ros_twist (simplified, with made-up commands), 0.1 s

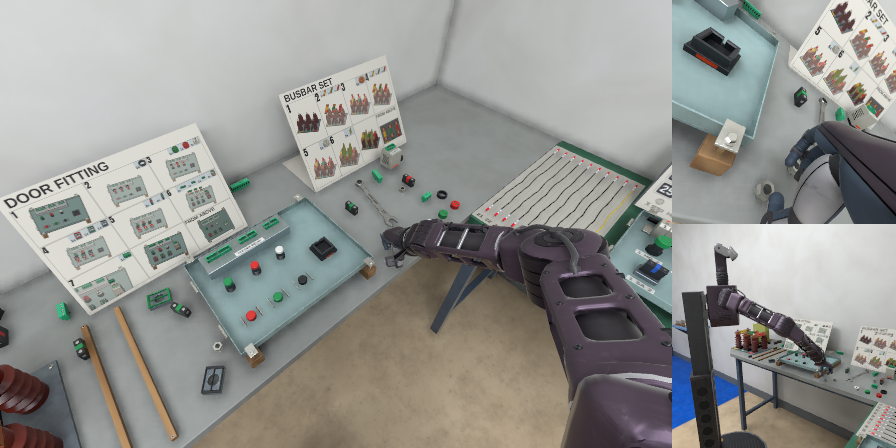R 589 -223 33, 0 0 -100, 98 21 0, 18, tips 14 18 90, 14 60 91, 5 36 62, -8 34 55, -18 33 50. Base. Head -9 49. Camera 129 -14 714, 65 -10 -75, -15 -99 0

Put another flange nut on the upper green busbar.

twist: {linear: {x: 0.001, y: -0.009, z: -0.066}, angular: {x: 0.01, y: 0.00, z: -0.04}}
gripper: {position: 0.018}
thumb: {thumb_x: 0.000, thumb_y: 0.000, thumb_z: 0.000}
index: {index_x: 0.000, index_y: 0.000, index_z: 0.000}
middle: {middle_x: 0.000, middle_y: 0.000, middle_z: 0.000}
ring: {ring_x: 0.000, ring_y: 0.000, ring_z: 0.000}
little: {little_x: 0.000, little_y: 0.000, little_z: 0.000}
cmd_vel: {linear: {x: 0.000, y: 0.000}, angular: {z: 0.00}}
head: {pan: 0.00, tilt: 0.00}
